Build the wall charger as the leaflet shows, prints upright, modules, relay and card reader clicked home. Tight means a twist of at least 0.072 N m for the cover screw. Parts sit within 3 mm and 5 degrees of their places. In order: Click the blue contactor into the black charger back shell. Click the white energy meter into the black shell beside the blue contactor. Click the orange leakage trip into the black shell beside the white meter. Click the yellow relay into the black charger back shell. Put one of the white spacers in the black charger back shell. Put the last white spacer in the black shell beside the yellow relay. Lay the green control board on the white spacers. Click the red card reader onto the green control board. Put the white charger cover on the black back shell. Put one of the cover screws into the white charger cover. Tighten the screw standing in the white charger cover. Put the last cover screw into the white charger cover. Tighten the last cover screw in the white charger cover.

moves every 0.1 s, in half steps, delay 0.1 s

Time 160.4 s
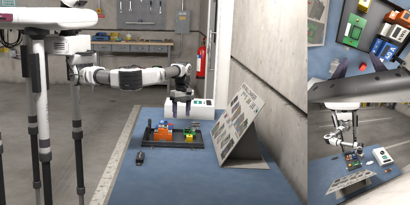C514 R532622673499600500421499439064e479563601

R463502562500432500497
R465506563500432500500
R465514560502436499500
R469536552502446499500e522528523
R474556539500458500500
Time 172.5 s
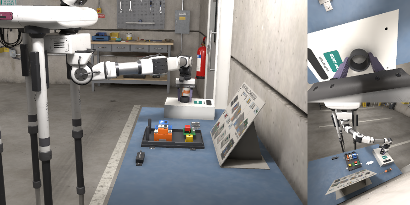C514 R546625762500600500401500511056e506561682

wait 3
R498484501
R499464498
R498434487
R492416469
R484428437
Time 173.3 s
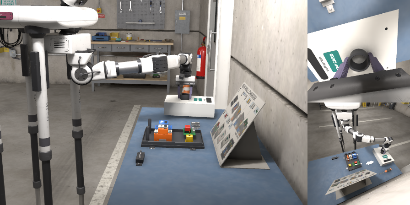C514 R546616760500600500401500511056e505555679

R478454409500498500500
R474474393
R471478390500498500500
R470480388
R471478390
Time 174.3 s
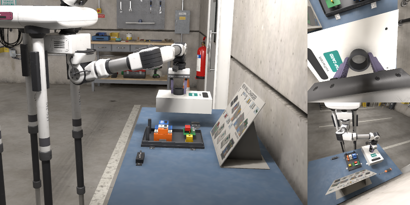C514 R532601709500600500400500508056e493545624

R471478390
R471480390500498500500e433502412
R471480390e430506418
R471478390
R472478391
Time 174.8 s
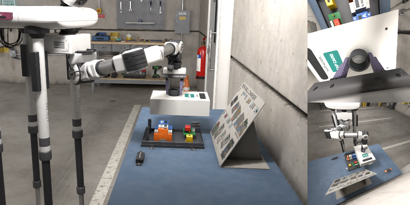C514 R525597683500600500400500507056e480545606

R472480391500498500500
R472484394
R474498400
R477514415
R487528445
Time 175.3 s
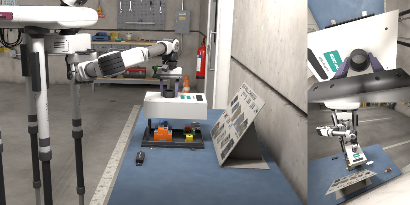C514 R518593656499600501400499506056e459547589

R495532476
R499522496
hold
R500498500499500498500
hold
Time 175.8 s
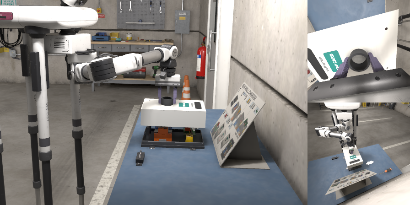C514 R516600649499600501400499506056e453551585

R500500500
R500510500
R500524500499498498500
R500540500
R500550500
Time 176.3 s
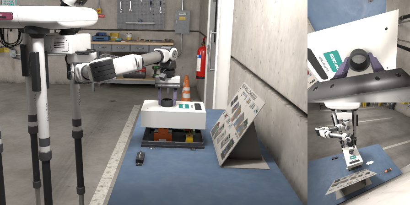C514 R516603648500600500400500505056e453554585

R500554500
R500552500
R500542500
R500528500
R498520501
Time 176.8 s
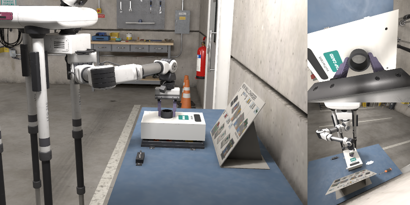C514 R516616648500600500400500505056e453559584

R500520500
R500522500
R500520500
R500512500
hold
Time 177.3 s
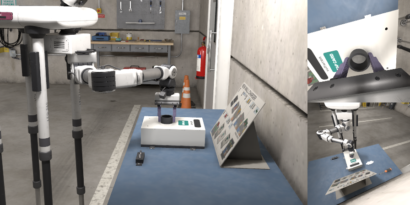C514 R516622648500600500400500505056e454562584

hold
R500508500500500500511
hold
hold
hold
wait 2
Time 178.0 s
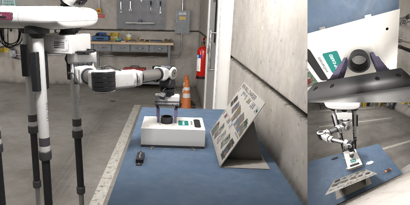C514 R516623648500600500400500505067e454562584

hold
hold
hold
hold
R500484500
R500464500
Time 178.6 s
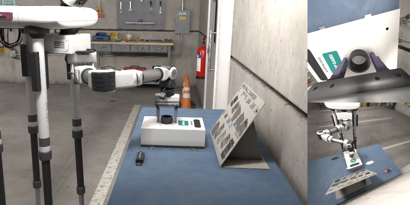C514 R516623648500600500400500505067e454562584

R498436497
R495420489500500500494
R482422466500496500500e461472487
R469438438500490500487e436488477
R457466415500488500500
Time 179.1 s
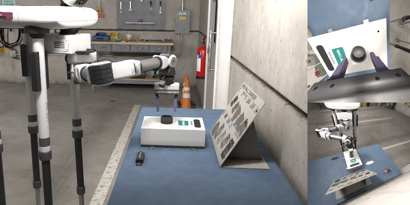C514 R513606644500600500400500503055e446555582

R452488404500486500493
R451500402500486500500
R451500402500486500493
R451500402498486501500
R452502401498486501493e406484500
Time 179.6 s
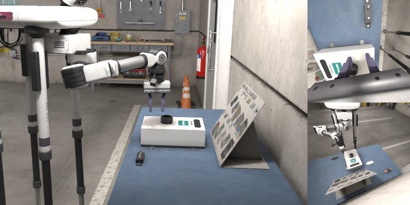C514 R502603622501600500400501492040e425558577

R455512404498486501500e411484503
R455524412500488500497e422508505
R464546430500490500500e441530504
R474564447500492500500e458536504
R486576468e474538502
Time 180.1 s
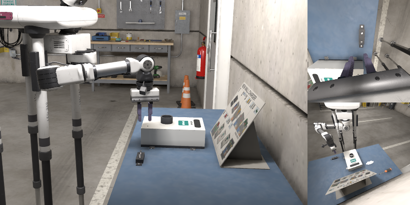C514 R490610598500600500402500480030e402562577

R493582483e487544499
R496582495
R500578500
R498566501
R500546500
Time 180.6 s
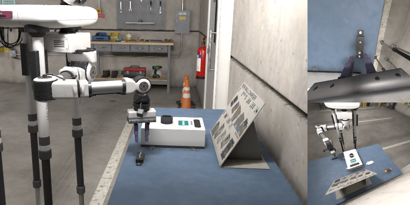C514 R488628595500600501402500479030e400570578

R500524500
hold
hold
hold
R497504502498500501495
R494510505498500501492
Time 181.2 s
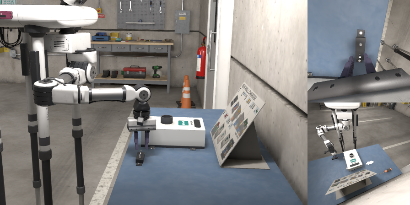C514 R488634595500600500402500479030e400573578

R494516505
R497518502
R500512500
hold
hold
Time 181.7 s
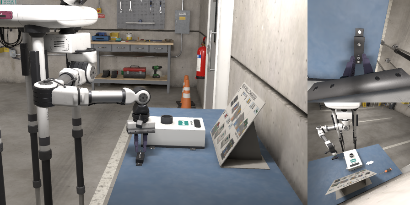C514 R488638596500600500402500479022e400575578

R500500500500502500478
hold
hold
hold
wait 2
R500484500
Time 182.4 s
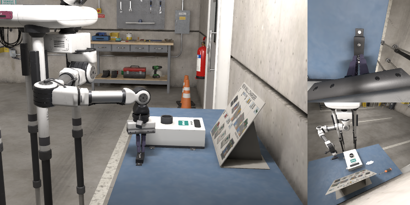C514 R488638596500600500402500480008e400575578

R500464500
R500434503500496500500
R501416512500492500500
R504414539500476500500
R508426568500458500500e529470496
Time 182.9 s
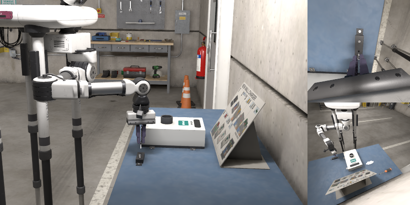C514 R488623597500600499403500476008e401566577

R511446589501442502500e545482494
R512460601501434502500e554490493
R511466606501432502500
R510468609502432499500
R512468608502432499500
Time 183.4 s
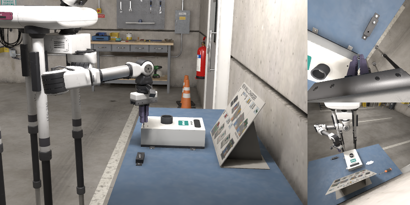C514 R490612619500600499425499434008e412562576

R512470608501432502500
R511468606501432502500
R512468605500432500500
R511474603500432500500
R510486602500434500500
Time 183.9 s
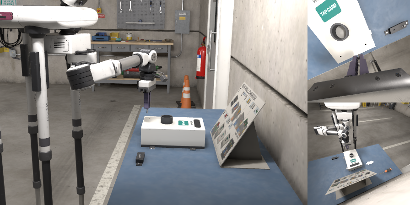C514 R494603649500600499483499401008e442557580

R508514586503446500500
R507542564503460500500
R503550535500476500500
R502542513
R501524502
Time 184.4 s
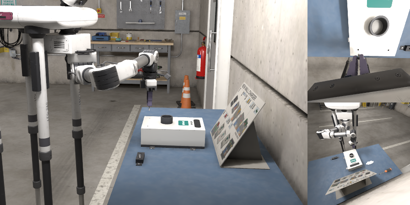C514 R496609665499600499521499402008e457560586

hold
hold
hold
R499510498
R499518498502500499500
R500522500
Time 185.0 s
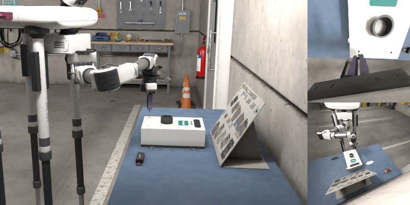C514 R495612665500600499521499402008e456562585

R502520499
R502518499
R499516498
R498514501
R500514500
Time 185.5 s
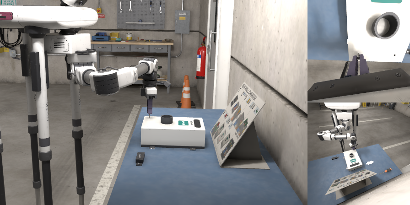C514 R496617665500600500521500402008e456564585

hold
hold
hold
R500508500
R500516500
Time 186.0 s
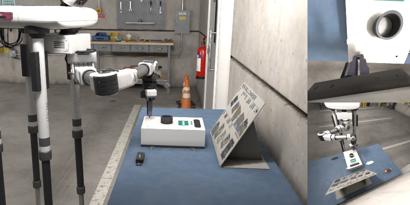C514 R496619665500600500521500402008e456565585

R499520498
R499518498500508500500
R499512498500544500500
R500506497498584501500
R500506497500606503500
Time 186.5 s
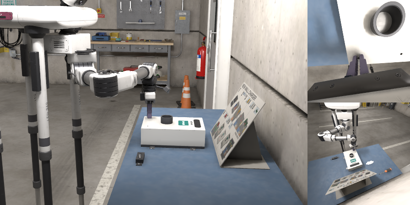C514 R496622665500600500492500400008e456566585

R500506497500610503500
R500506497500610500500e497498500
R500506497498610501500
R499506496498612501500
R499506496498612501500e500496497
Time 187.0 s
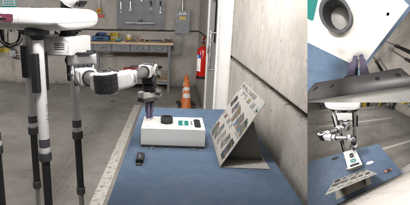C514 R496622666500600500419500442008e456565585

R499506496498612501500
R498506494500610503500
R498506494500610503500
R498506494500612503500
R496506495498612501500
